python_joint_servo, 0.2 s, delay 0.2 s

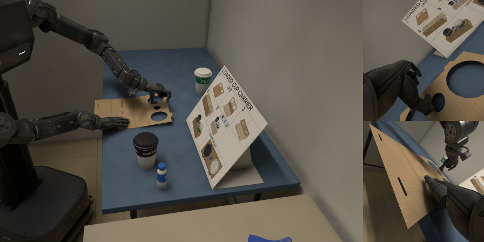R joints 47 16 -89 84 35 -26 18, 441 119 729, 10 21 -97, 41 88 23, 26, tips 47 87 63, 22 121 81, 4 130 85, -15 122 81, -33 101 74. L joints 34 49 -57 93 -7 -61 84, 595 337 806, 34 21 -92, -84 -36 -40, 31, tips 12 -10 91, 13 -70 91, 5 -37 63, -8 -34 55, -18 -33 50. Torso joints 719. Base. Camera 1060 -785 1550, -26 78 -57, 94 34 4
right.servo_j([0.813, 0.282, -1.556, 1.462, 0.602, -0.451, 0.313])
right.gripper.move(0.026)
right.move_thumb(0.047, 0.087, 0.063)
right.move_index(0.022, 0.121, 0.081)
right.move_middle(0.004, 0.130, 0.085)
right.move_ring(-0.015, 0.122, 0.081)
right.move_little(-0.033, 0.101, 0.074)
left.servo_j([0.590, 0.854, -0.996, 1.617, -0.122, -1.064, 1.460])
left.gripper.move(0.031)
left.move_thumb(0.012, -0.010, 0.091)
left.move_index(0.013, -0.070, 0.091)
left.move_middle(0.005, -0.037, 0.063)
left.move_ring(-0.008, -0.034, 0.055)
left.move_little(-0.018, -0.033, 0.050)
torso.move(0.719)
base.move(0.000, 0.000, 0.000)

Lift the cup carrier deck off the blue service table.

right.servo_j([0.825, 0.272, -1.569, 1.451, 0.625, -0.470, 0.309])
right.gripper.move(0.011)
right.move_index(0.022, 0.120, 0.082)
right.move_middle(0.004, 0.120, 0.094)
right.move_ring(-0.015, 0.122, 0.082)
right.move_little(-0.033, 0.103, 0.072)
left.servo_j([0.679, 0.807, -0.996, 1.428, 0.262, -0.980, 1.235])
left.gripper.move(0.030)
left.move_thumb(0.013, -0.010, 0.091)
left.move_index(0.013, -0.069, 0.091)
left.move_middle(0.005, -0.037, 0.062)
